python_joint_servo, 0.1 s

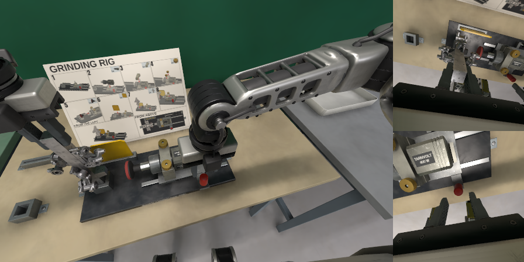R joints 91 25 -101 125 -95 81 91, 297 -45 135, 0 0 -100, 17 -99 0, 44. L joints -47 114 56 128 -73 85 66, 332 258 245, 0 -1 -100, 18 -98 0, 24. Torso joints 433. Base. Head -5 50. Camera 117 -7 501, 64 -6 -77, -9 -100 0
right.servo_j([1.595, 0.431, -1.754, 2.179, -1.652, 1.413, 1.581])
right.gripper.move(0.044)
left.servo_j([-0.813, 1.989, 0.978, 2.233, -1.268, 1.488, 1.155])
left.gripper.move(0.024)
torso.move(0.433)
base.move(0.000, 0.000, 0.000)
head.move(-0.093, 0.872)

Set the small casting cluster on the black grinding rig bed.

right.servo_j([1.595, 0.431, -1.754, 2.180, -1.653, 1.413, 1.582])
left.servo_j([-0.837, 1.990, 0.952, 2.247, -1.306, 1.450, 1.166])
left.gripper.move(0.000)
head.move(-0.090, 0.872)
